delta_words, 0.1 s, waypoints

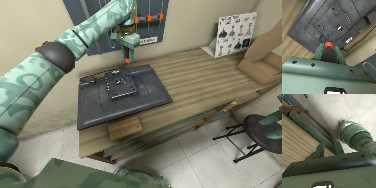R 370 296 100, -1 100 0, -20 -1 -98, 30. L -66 309 468, -4 100 -1, -78 -3 62, 35. Base. Head 11 53. Camera 1263, 0 80 60, 100 0 0

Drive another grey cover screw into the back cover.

R away 1 tipaway 0 L up 2 cw 24 close 35 B500500500 E498497
